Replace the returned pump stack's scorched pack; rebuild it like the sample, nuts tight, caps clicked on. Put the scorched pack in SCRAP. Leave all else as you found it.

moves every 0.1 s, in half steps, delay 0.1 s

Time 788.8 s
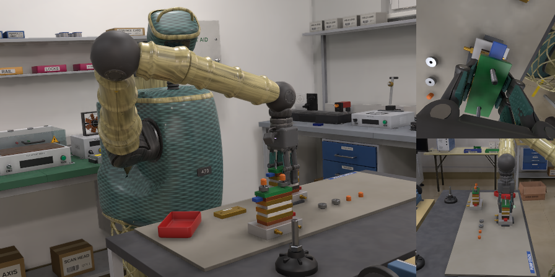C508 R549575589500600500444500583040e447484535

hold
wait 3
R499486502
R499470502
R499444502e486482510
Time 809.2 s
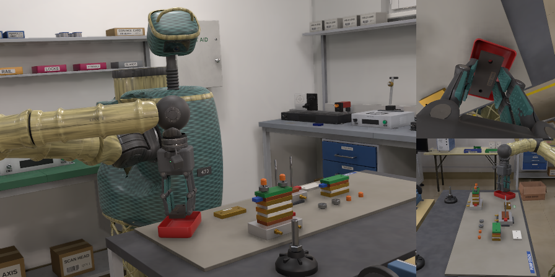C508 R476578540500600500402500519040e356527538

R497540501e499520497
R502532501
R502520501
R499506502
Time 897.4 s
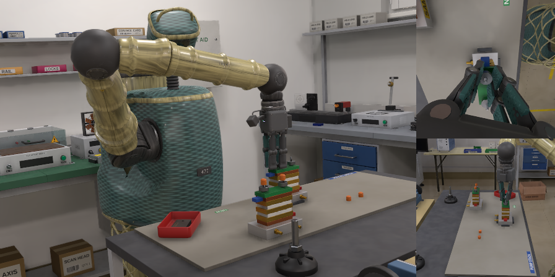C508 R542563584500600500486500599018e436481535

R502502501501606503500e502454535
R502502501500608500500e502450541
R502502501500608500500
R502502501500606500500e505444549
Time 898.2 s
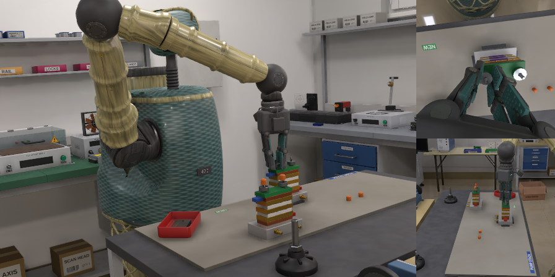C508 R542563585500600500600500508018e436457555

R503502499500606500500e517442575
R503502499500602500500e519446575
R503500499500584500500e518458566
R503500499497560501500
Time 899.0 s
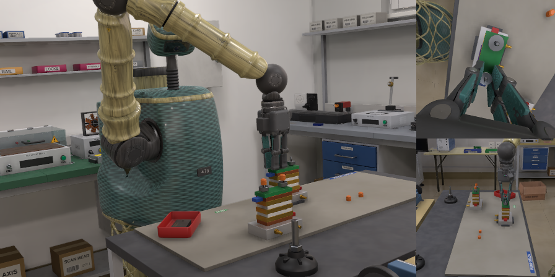C508 R542563585500600500552500415018e441441577

R503500499500498500519
hold
hold
hold
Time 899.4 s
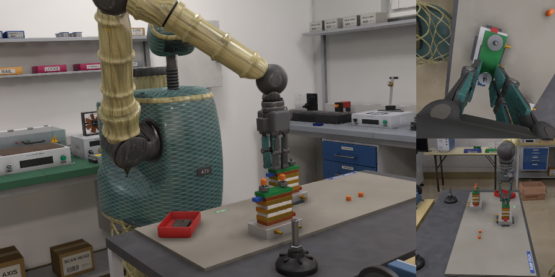C508 R543563584500600500552500415036e441442577

R501500503498494499500
R500500500498470499500
R500500500500440500500e488530451
R500500500500416500500e484546428
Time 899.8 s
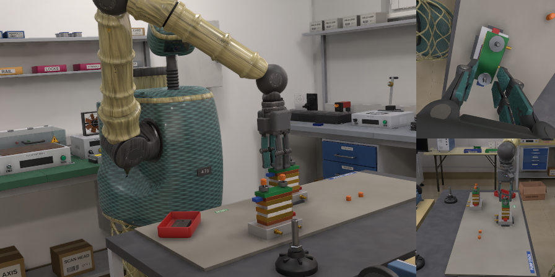C508 R543563585500600499561500421037e441442576

R500502500500402500500
R499500502500396500500e485558424
R499500502500394500500
R501502498500392500500e491562433
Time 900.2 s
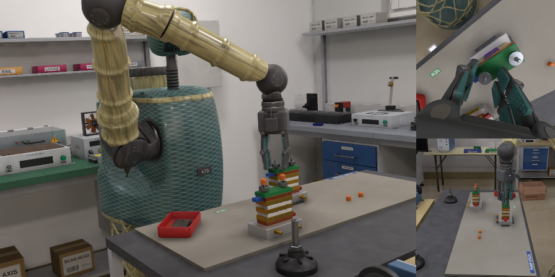C508 R543563585500600500598500479037e437453560

R500500500500392500500e493562438
R499500502500394500500e496560443
R499500502500394500500
R500500500500394500500e500554455
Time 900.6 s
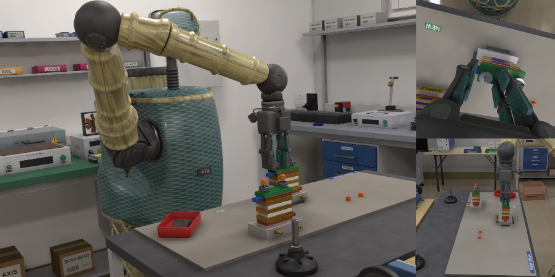C508 R543563584500600500582500557037e435466546

R502500501500394500500e501556456
R502500501500394500500
R500500500500394500500e502550465
R499500502501394498500
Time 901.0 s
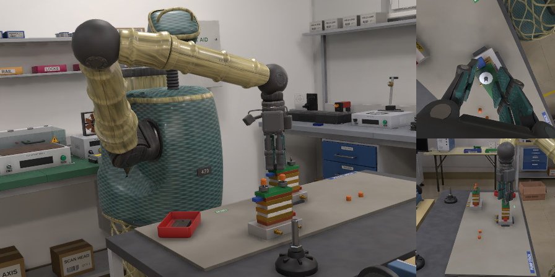C508 R543563584500600500515500599037e436478537

R500502500501394498500e503550469
R499500502498392499500e509550471
R501500503498392499500
R501500503500394500500e508544477
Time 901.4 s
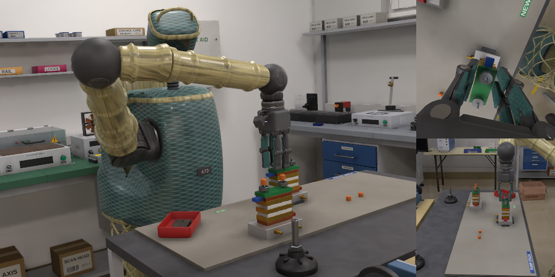C508 R543563584500600500438500579037e437489530

R500500500500394500500
R500500500500394500500e508544479
R502500501500394500500
R500502500500392500500e509542482
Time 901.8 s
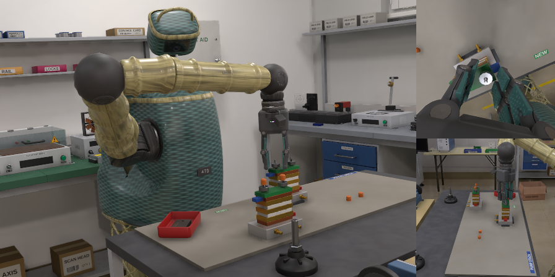C508 R543563584500600500400500509037e438498526

R499500502500392500500
R499500502501394498500e507540486
R501500503501394498500e509542486
R502500501500394500500e511540487
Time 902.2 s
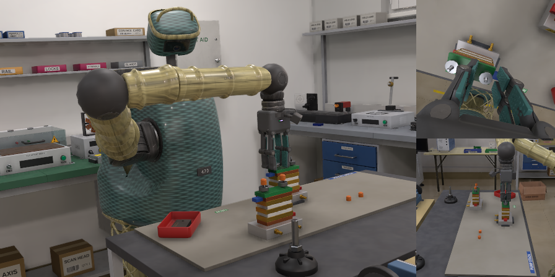C508 R543563584500600500425500434037e440506522

R500500500500398500500
R500500500500416500500e507528492
R500500500500438500500
R502500501500468500500
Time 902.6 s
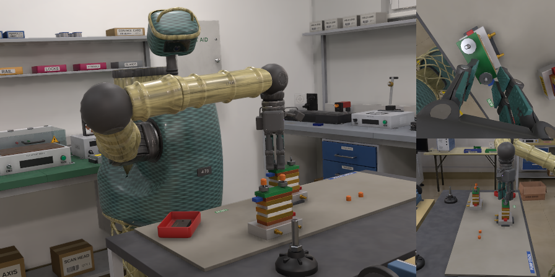C508 R543563584500600500489500401037e442514520

R501500503500490500500
R499500502
hold
R500500500500502500463
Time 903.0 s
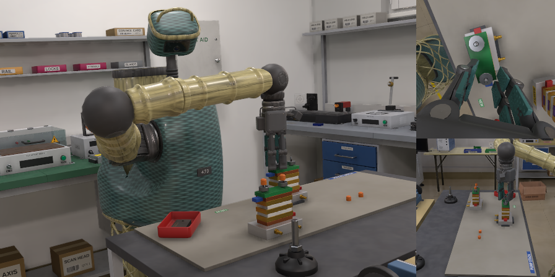C508 R543563585500600500504500400037e442515520

hold
hold
hold
R499498502500504500500
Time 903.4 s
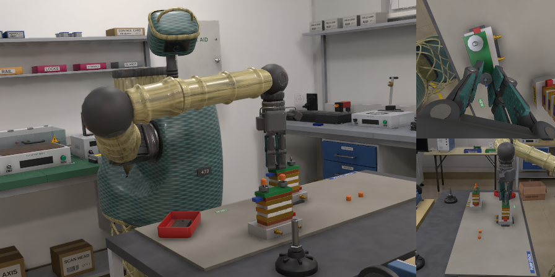C508 R543563584500600500503500400020e442515520

R500498500500528500500e499494502
R500498500500558500500
R500498500500584500500e493474508
R499498502499600502500
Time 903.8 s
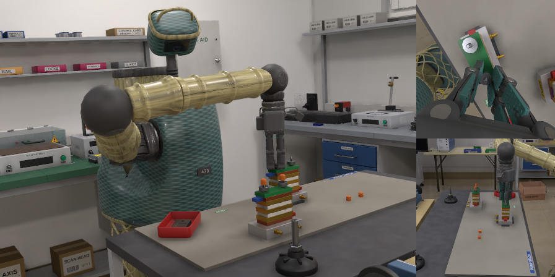C508 R543563584500600500481500402019e441513520

R501498503499604502500e493462512
R501498503499606502500e494468511
R501498503499608502500
R501498503499608502500e492458516
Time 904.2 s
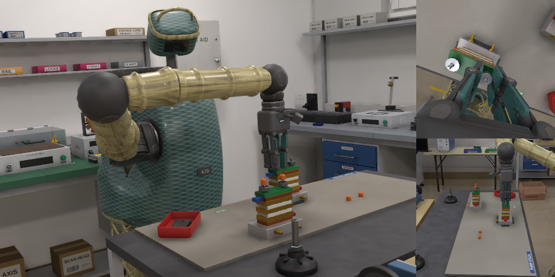C508 R543563584500600500418500443019e440506523

R501498503500606500500
R501498503499606502500e494458517
R501498503499606502500
R501498503502606501500e494458521
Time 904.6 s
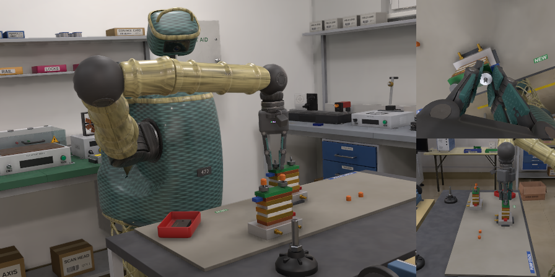C508 R543563584500600500402500521019e438497526

R502498501502608501500e494460521
R502498501502608501500e495458524
R502498501501606503500e497456526
R504498501501606503500e500454530
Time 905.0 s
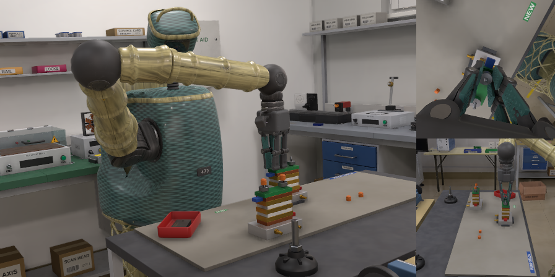C508 R542563584501600500448500586019e436487531

R504498501499608502500e500452530
R504498501500608500500
R504498501502606501500e499448538
R504498500502606501500e501450539
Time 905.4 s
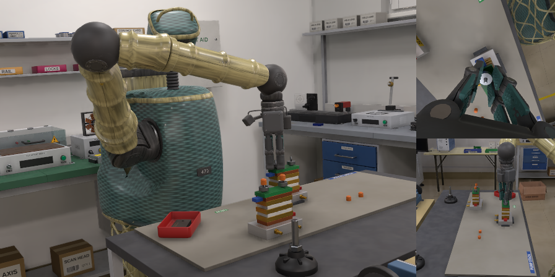C508 R542563584500600500527500596019e435476538

R503498499500606500500e501448543
R503498499500608500500e502446548
R503498499500608500500
R503498499500606500500e507444556
